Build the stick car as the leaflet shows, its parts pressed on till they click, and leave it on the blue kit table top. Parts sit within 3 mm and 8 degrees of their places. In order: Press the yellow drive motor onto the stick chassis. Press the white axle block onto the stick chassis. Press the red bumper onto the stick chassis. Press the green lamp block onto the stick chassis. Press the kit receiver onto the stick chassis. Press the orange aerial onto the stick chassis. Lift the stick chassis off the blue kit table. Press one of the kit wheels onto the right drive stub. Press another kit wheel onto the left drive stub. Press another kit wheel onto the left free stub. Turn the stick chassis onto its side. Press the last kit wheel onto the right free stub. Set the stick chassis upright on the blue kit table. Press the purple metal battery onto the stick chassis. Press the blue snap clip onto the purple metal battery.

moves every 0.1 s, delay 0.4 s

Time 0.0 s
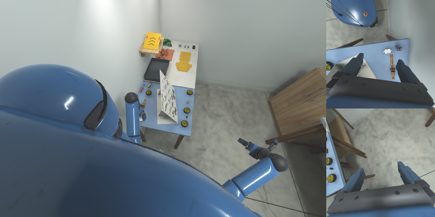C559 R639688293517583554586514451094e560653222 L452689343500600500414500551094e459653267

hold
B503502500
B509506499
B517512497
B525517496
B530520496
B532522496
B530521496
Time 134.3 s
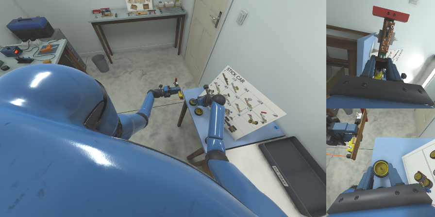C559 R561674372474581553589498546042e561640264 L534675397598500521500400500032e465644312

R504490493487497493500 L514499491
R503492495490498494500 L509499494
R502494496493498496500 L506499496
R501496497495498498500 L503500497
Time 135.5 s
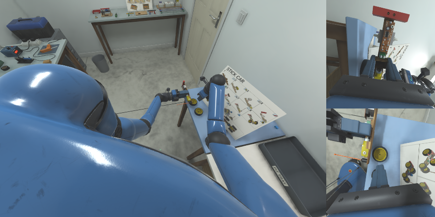C559 R564666367488598518584500555000e560628280 L548675389598500521500400500032e469647305

hold
L508500502
L516501504
L521501505
L522501505500500500500
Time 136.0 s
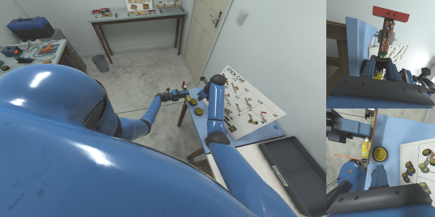C559 R564666367488598518584500555000e560628280 L548675389598500521500400500032e469647305

L517503503
L510505502
L504504501
L501504500
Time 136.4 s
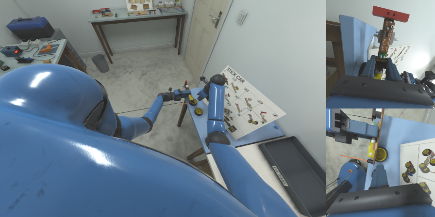C559 R564666367488598518584500555000e561628280 L554676390598500521500400500032e472645308

L500504500
L500504500
hold
hold
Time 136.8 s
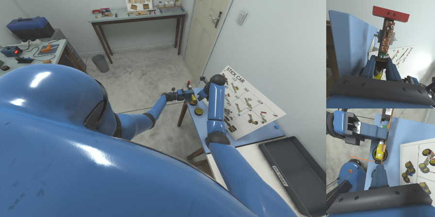C559 R564666367488598518584500555000e560628280 L559678391598500521500400500032e475642312

hold
R497503505 L500501499
R493507512500499499500 L500502499
R490509516 L500502500
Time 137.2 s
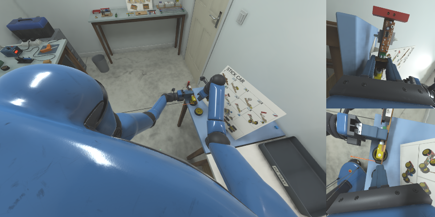C559 R564666367488598518584500555000e560628280 L559679391598500521500400500032e476642314

R490510516
R493509511 L500501500500500500500
R497508505500500500500
R499507501 L500501500
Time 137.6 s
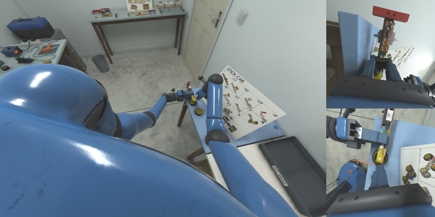C559 R562668371489598518583500555000e560626282 L559680391598500521500400500032e476641314

R500507500
R500506500
R500505500
R500505500
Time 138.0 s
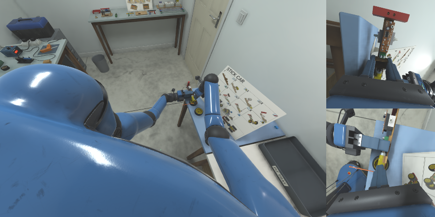C559 R560673375489598517583500555000e559622286 L559680391598500520500400500032e476641315

R500505500
R500506500
R500508500
R500510500
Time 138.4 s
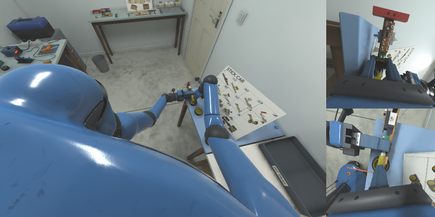C559 R560675375489598517583500555000e559622286 L559680391598500520500400500032e476641315

R500511500
R500512500
hold
hold
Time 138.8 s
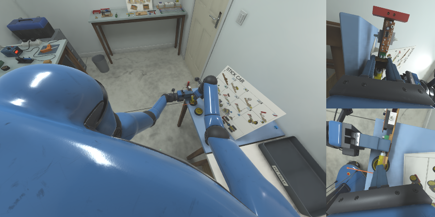C559 R560675376489598518583499555000e559622286 L559680392598500521500400500032e476641315

R500501500
R500491499500500500500
R500479496503500502500
R500472489507500504500
R500478480514500509500
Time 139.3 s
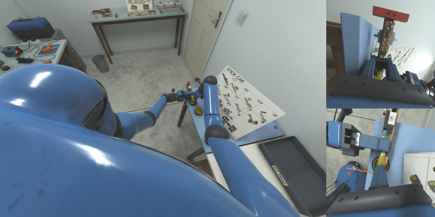C559 R560676376489598518583499555000e559622286 L559680392598500521500400500032e476641316

R499487473520500513500
R498490469523500515500
R498489468523499516500
R499490470521499515500
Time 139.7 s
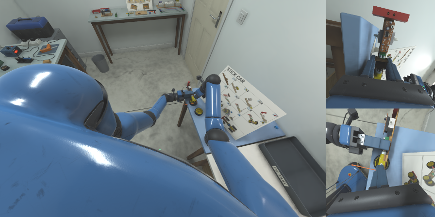C559 R560667372484595526583499555000e560631276 L559680391598500520500400500032e476641315

R499491474518500513500
R499493481513500509500
R499495488509500506500
R500497494506500504500
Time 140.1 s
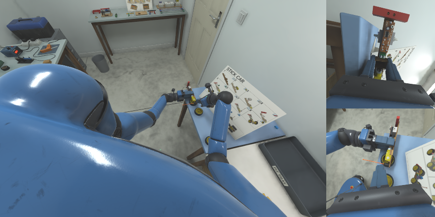C559 R559663360467579552583499555000e561644257 L559680391598500520500400500032e476641315

R500499496503500502500
R500500498501500501500
R500500499
hold
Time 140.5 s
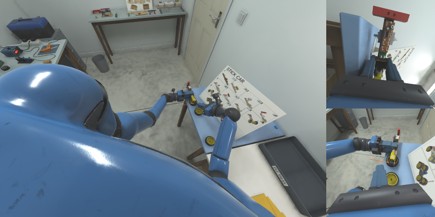C559 R559659351456561566583499555000e560650241 L559680392598500520500400500032e476641315

hold
hold
L500499500
L500492499
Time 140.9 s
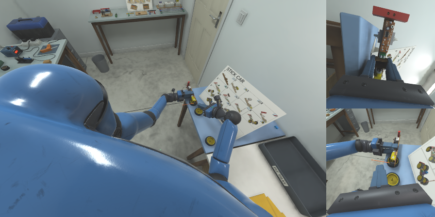C559 R559659350455558568583500555000e560650239 L559680391598500520500400500032e476641315

L499484498502500500500
L496478492513500502500
L492475485525500504500
L490474480534501505500
L489476478539501506500
L490480481541501507500
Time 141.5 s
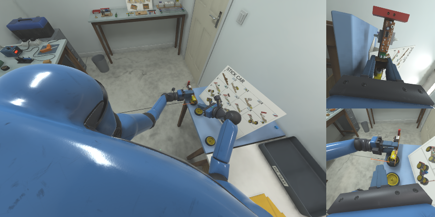C559 R559659350455558568583500555000e560650239 L559676391598500520501400496032e474644309

L492484484541501507500
L494488486541502506500
L494492486541502506500
L494496484541502507500
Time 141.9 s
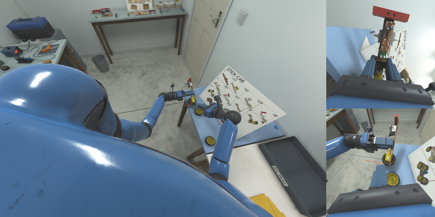C559 R559659350455558568583500555000e560650239 L555666383598499520509413452032e469649299

L494500483541502507500
L495504481541502506500
L496507480541503506500
L498510481541502507500
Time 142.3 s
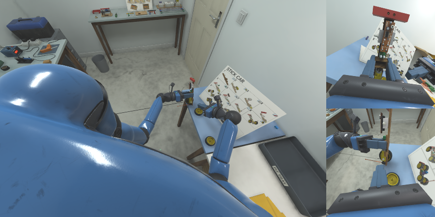C559 R559659350455558568583500555000e560650239 L552661376599499517515459410032e466651292

L499511481541502507500
L500512481541501507500
L502514482541500507500
L509515481541499506500
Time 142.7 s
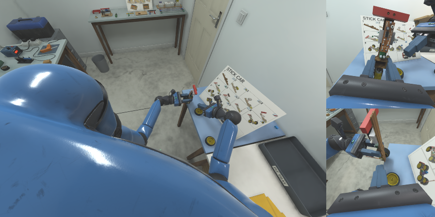C559 R559659350455558568583500555000e560650239 L550663368599500514513522403032e464652286

L517514481540499505500
L521512482535498504500
L522509485529497503500
L517506489521498502500
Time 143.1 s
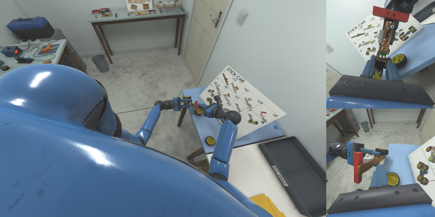C559 R559659350455558568583500555000e560650239 L550668360599503514507576436032e462653279

L511504492513499501500
L506502495508499501500
L503501497505500501500
L502500499
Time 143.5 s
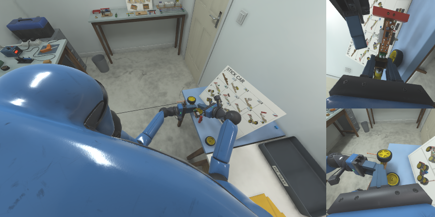C559 R559659350455558568583500555000e560650239 L559674353598501518502599484032e461653275

L501500500501500500500
hold
hold
L500499499
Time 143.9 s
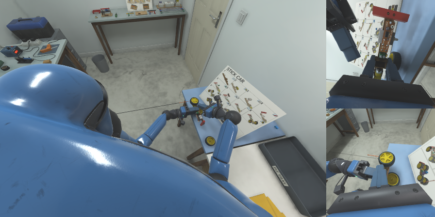C559 R559659350455558568583500555000e560650239 L562675350598500519500600499032e461653275

hold
hold
L505500495
L510500489501499500500
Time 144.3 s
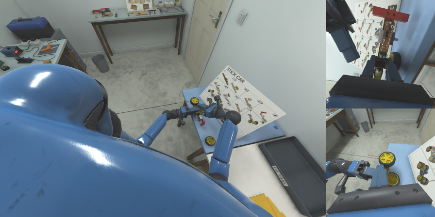C559 R559659350455558568583500555000e560650239 L563675350598500520500600499032e461653275

L514501484
L515501481
L515500481
L514500483
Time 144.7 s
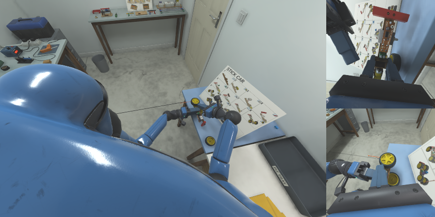C559 R559659350455558568583500555000e560650239 L564675348598500520500600500032e461653275

L510502489
L506505494
L503505497
L501504499
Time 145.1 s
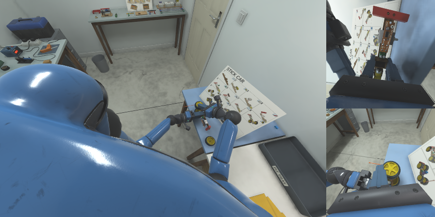C559 R559659350455558568583500555000e560650239 L571676341598500521500600500032e460653273

L500503500
L499503500
L499502500500499500500
L500501500
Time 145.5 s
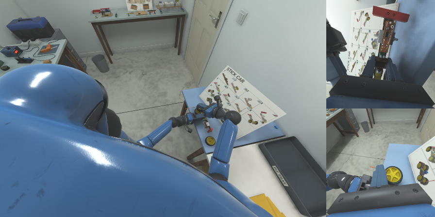C559 R559659350455558568583500555000e560650239 L573678338598500521500600500032e461653273

hold
hold
hold
hold
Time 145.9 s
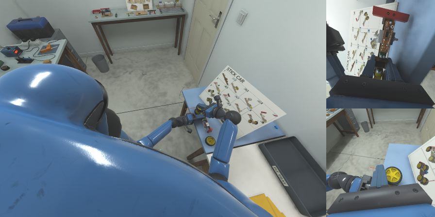C559 R559659350455558568583500555000e560650239 L573679338598500521500600500032e461653274

hold
L501499500
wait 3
R506503503501500501500 L500500499
R512507506 L500501499
R515510508 L500502500
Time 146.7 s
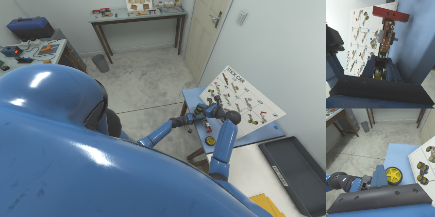C559 R559659350455558568583500555000e560650239 L574679338598500521500600500032e461653274

R515510509501501500500 L500502500
R511509506
R505508503 L499501500
R502507501
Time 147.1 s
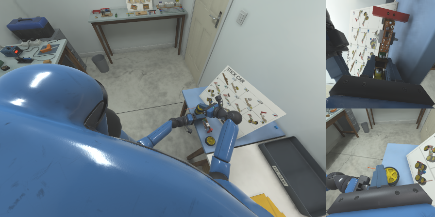C559 R562661352455557568583500555000e561650240 L574680338598500521500600500032e461653274

R501507500
R500506500 L500501500
R500505500
R500505500
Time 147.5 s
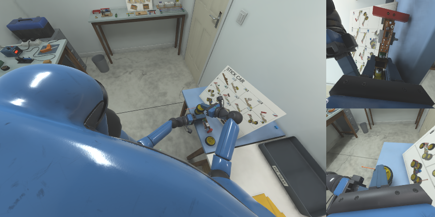C559 R566665354455557569584500555000e562649242 L574680338598500521500600501032e461653274

R500505500
R500507500
R500509499
R500511499
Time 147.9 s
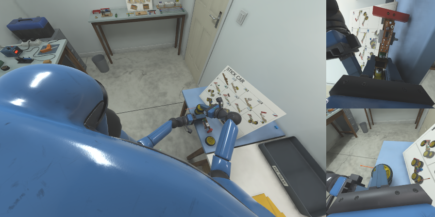C559 R566668354455556569584500555000e562649242 L574680338598500521500600501032e461653274

R499512499
R499513499
hold
hold
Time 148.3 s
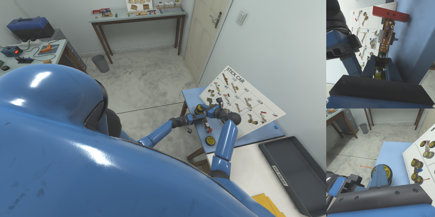C559 R567668355455555570584499555000e562650242 L574680339598500521500600501032e462653275

R500502498
R500492497498500500540
R503479494500502500540
R506472485501505500540
R509479470500511500540
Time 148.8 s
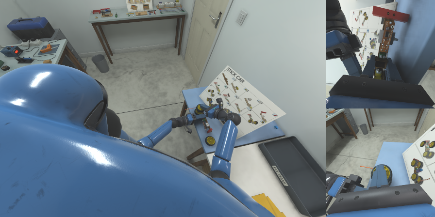C559 R567668355455555571584499554000e562650242 L574680339598500521500600500032e462653275

R512491457498515500540
R513503452497517500540
R513512451497517500540
R513517451497516500540
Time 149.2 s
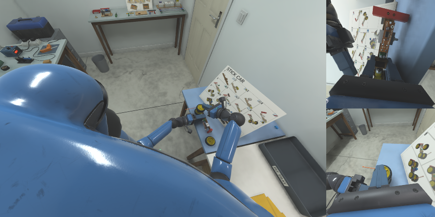C559 R568661351458555572586499551006e561650238 L574680338598500521500600501032e461653274

R512518451497516500529 L500499500
R509520451497516499500 L499491501
R506521452497516499500 L497484503
R502519458497515500500 L486485512
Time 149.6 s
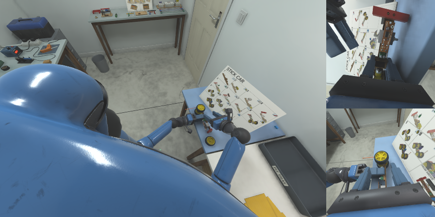C559 R574661331476558578596500529064e552653218 L574680338598500521500600501032e461653274

R499516465497513500500 L473491522
R499513475498509500500 L464496530
R499509484499506500500 L462498533500500499500
R500505491 L462498534
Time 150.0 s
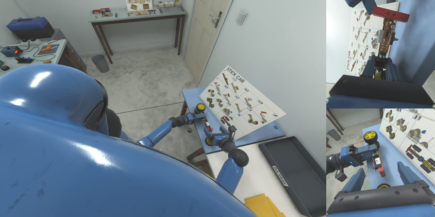C559 R578670307498562579600501502093e536649192 L572676339598500521500600500032e460653273

R500502495499502499500 L462498533
R500501497 L466498529
L472498524
L480499517
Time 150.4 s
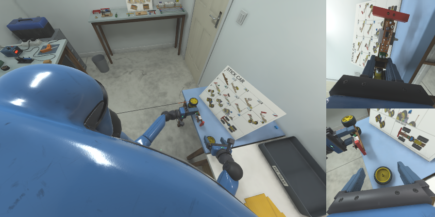C559 R578675297508564577599501489093e531645184 L556674352598500521500600500032e460653274

R500501500 L488499511
L493499507
L495499504
hold
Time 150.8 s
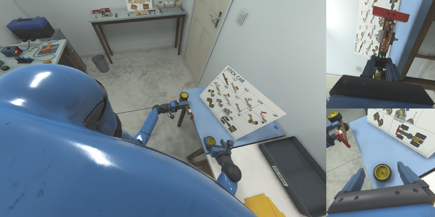C559 R578675296509564576599500488093e531644183 L542674364598500521500600500032e461653279

hold
hold
R500507502
R501514504
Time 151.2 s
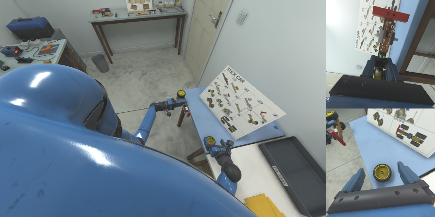C559 R578675296509564576599500488093e531644183 L539674367598500521500600500032e461653280

R501517505
R500517506
R500514504
R500510502
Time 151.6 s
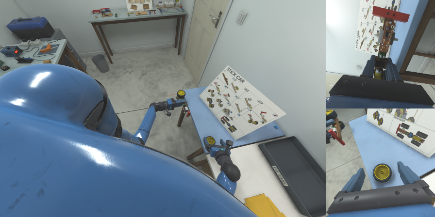C559 R578678296509564576599500488093e531644183 L539674367598500521500600500032e461653280

R500506501
R500505501
hold
hold
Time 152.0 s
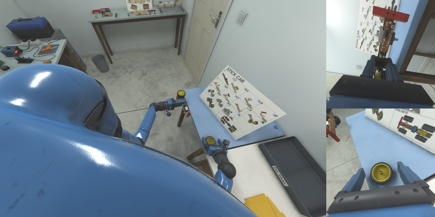C559 R578684298509564576599500488093e533645184 L539674367598500521500600500032e461653280

R500499500500500500460
R500499499500500500460
R500500499500500500460
R500500500500500500460
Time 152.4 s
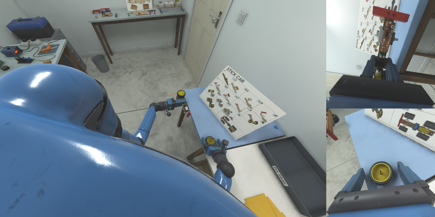C559 R578686299509564576599500488093e533646185 L539674367598500521500600500032e461653280

R500500500500500500460
R500499500500500500490
R500499500500500500490
R500500500500500500490
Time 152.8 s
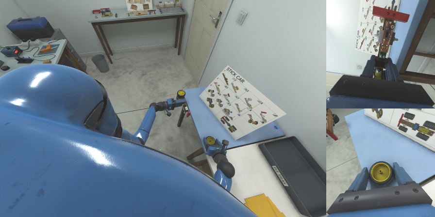C559 R578686299509564576599500488065e533646185 L539674367598500521500600500032e461653280

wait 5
R500491498
R499482500
R496482512500497500500
R492485528500494500500
R490491540500491501500 L500500501
